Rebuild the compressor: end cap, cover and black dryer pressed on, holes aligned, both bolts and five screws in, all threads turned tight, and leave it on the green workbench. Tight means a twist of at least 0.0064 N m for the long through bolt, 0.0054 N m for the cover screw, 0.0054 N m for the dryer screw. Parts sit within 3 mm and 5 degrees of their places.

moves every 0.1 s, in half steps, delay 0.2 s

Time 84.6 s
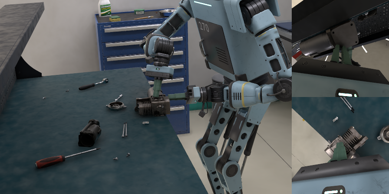C521 R503660669481590461410500544000e500625764 L517664679401499490508435425009e634647643

L498500496387500486500
L498500496385498485500
L498500496384498487500
L498500496384500487500
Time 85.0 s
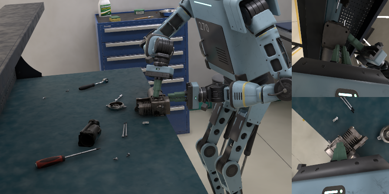C521 R503660669481590461410500544000e500625764 L517664679400500490500400501009e636647645

L499500497387500486500
L499500497387500486500e506500506
L499500497385500485500
L499498497385500485500
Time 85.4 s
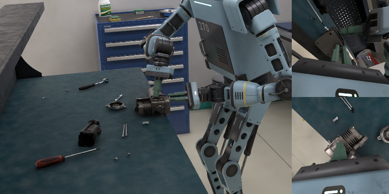C521 R503660669481590461410500544000e500625764 L517664679401500489491445583009e638648649

L499498497385500485500
L499500497387500486500
L499500497387500486500
L498500499385500485500
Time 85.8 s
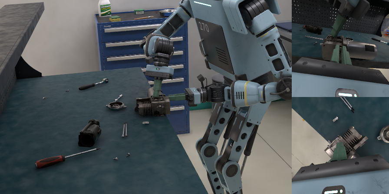C521 R503660669481590461410500544000e500625764 L517664678401500489489519598009e639648652

L498500499401500487510
L500500500482500499509
L498500499569502509500
L498502499607502512500
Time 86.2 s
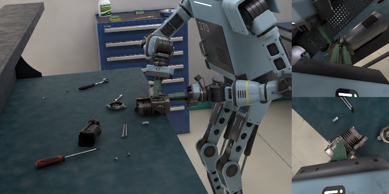C521 R503660669481590461410500544000e500625764 L517664678401500489494585552019e642648657

L498502499613500514500
L498502499613500514500
L498502499615500515500
L498500499615500515500
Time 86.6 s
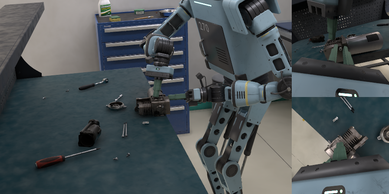C521 R503660669481590461410500544000e500625764 L517664679401500490490524597018e639648651

L498502499613500514500
L498500499613500514500
L498500499615500515500
L498502499615502515500
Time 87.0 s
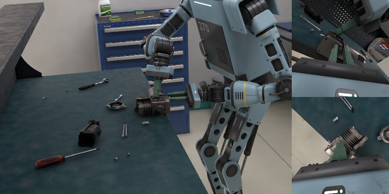C521 R503660669481590461410500544000e500625764 L517664678401499489492441580018e637648647

L498502499615502515500
L498500496613500514500
L498500499614500512500
L497502501616502513500
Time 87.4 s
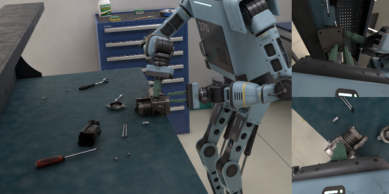C521 R503660669481590461410500544000e500625764 L517664678401499490499401517018e636647645

L498502499615502515500
L498502496613500514500
L498500499613500514500
L498500499615500515500e490498489
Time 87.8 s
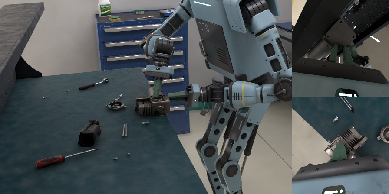C521 R503660669481590461410500544000e500625764 L517664678401500490508431428018e635647643

L498502499615500515500
L498502499613500514500
L498502499607502512500
L498500499568502508500
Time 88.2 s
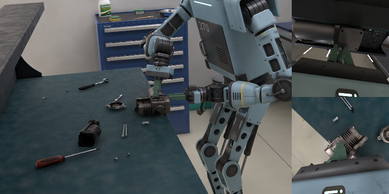C521 R503660669481590461410500544000e500625764 L517664678401499489511500401018e633647642

hold
hold
hold
L498502499452500495482
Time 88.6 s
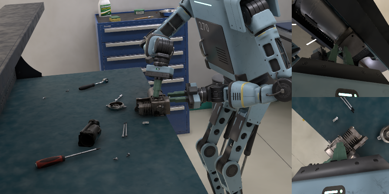C521 R503660669481590461410500544000e500625764 L517664678401500490509550414018e633647641

L498502499404500489500
L498500499387498486500
L498502499387498486500
L498502499387500486500
